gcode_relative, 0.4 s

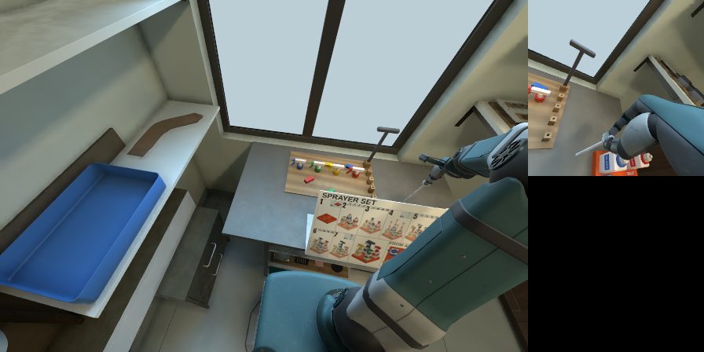R 535 -316 291, 1 0 -100, 82 -58 1, 0, tips 15 35 124, 16 57 125, 7 44 63. Base. Camera 14 187 855, 60 11 -79, 19 -98 0

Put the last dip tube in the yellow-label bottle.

G91 G1 X-31.8 Y-32.7 Z10.7 A0.1 B-0.1 C-4.6 S0.1
